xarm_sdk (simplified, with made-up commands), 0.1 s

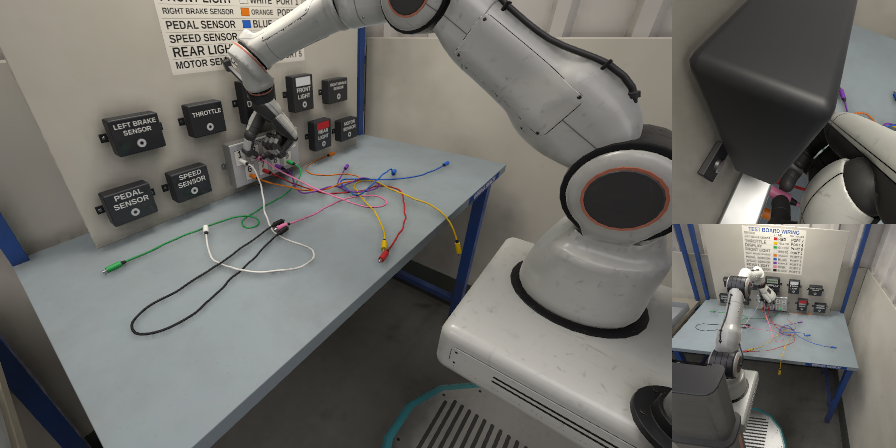R 845 -28 98, 31 33 -89, -4 -93 -36, 0, tips 26 51 155, 26 80 157, 9 65 88, -15 62 79, -32 60 72. Base. Camera 85 503 422, 57 -64 -52, -76 -65 -2
arm.set_servo_cartesian([845.1, -28.2, 98.0, -157.8, -15.6, -8.9])
arm.set_gripper_position(1)
arm.move_thumb(26.2, 50.6, 155.0)
arm.move_index(26.0, 79.7, 156.7)
arm.move_middle(9.2, 64.6, 88.3)
arm.move_ring(-14.9, 61.8, 78.9)
arm.move_little(-32.1, 59.6, 72.0)
base.move(0.0, 0.0, 0.0)

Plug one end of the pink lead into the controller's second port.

arm.set_servo_cartesian([845.1, -27.9, 97.8, -157.8, -15.6, -9.0])
arm.set_gripper_position(28)
arm.move_thumb(26.2, 47.1, 155.0)
arm.move_index(24.9, 84.7, 156.7)
arm.move_middle(9.2, 64.0, 89.9)
arm.move_ring(-15.0, 61.3, 79.7)
arm.move_little(-31.0, 59.1, 72.5)
